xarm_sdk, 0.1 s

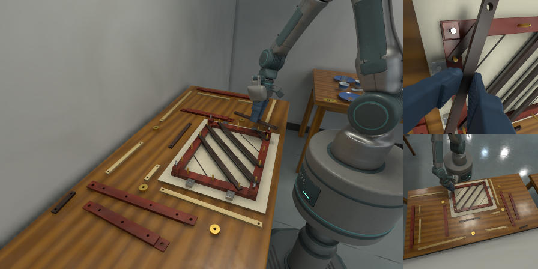R 313 -261 98, 19 22 -96, 67 68 29, 14. Base. Camera 577 563 576, -4 -83 -56, -100 4 2
arm.set_servo_cartesian([313.3, -261.1, 98.0, 163.0, -0.8, 135.8])
arm.set_gripper_position(132)
base.move(0.0, 0.0, 0.0)

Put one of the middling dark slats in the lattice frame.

arm.set_servo_cartesian([331.8, -224.3, 90.9, 162.4, -0.5, 119.3])
arm.set_gripper_position(80)
